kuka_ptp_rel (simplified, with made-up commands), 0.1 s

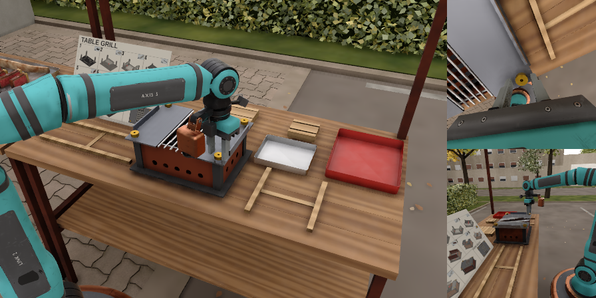R joints 17 -8 106 0 82 162, 553 -147 157, 0 0 -100, 1 -100 0, 38. Base. Camera -106 -711 796, 62 52 -59, 64 -77 0

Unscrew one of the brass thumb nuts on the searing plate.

GRIP(0.0)
